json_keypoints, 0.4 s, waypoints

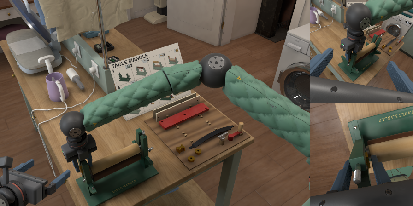R 758 337 162, 0 0 -100, -5 -100 0, 39. L 629 471 365, 53 -76 -37, -82 -58 0, 110. Base. Camera 1 536 1032, 64 -45 -62, -58 -81 -1
{"right": {"points": [757.3, 336.7, 281.6, 759.3, 366.4, 161.7, 756.2, 307.7, 161.6]}, "left": {"points": [565.0, 561.8, 409.4, 576.0, 433.3, 364.9, 682.3, 508.2, 364.6]}, "base": [0.0, 0.0, 0.000]}

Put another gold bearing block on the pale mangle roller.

{"right": {"points": [755.0, 323.5, 345.0, 758.2, 356.7, 225.1, 754.8, 291.0, 224.9]}, "left": {"points": [565.4, 562.4, 409.1, 576.3, 433.9, 364.5, 682.6, 508.8, 364.2]}, "base": [0.0, -0.1, 0.000]}
